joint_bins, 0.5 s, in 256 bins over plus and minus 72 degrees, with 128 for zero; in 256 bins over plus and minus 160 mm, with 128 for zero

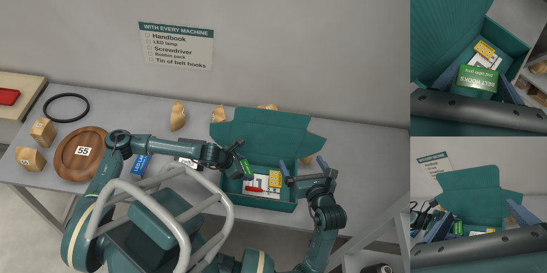R joints 25 30 24 137 -118 90 1, 445 -279 1144, 87 41 -27, 43 -90 1, 110. L joints 82 16 -87 100 -120 55 36, 483 -119 961, 38 -57 -73, -82 -57 2, 80. Torso joints 369. Base. Camera -124 -139 1964, 56 17 -81, 30 -95 2

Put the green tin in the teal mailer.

128 128 128 128 128 128 128 255 125 93 137 62 177 122 41 178 128 128 128 128
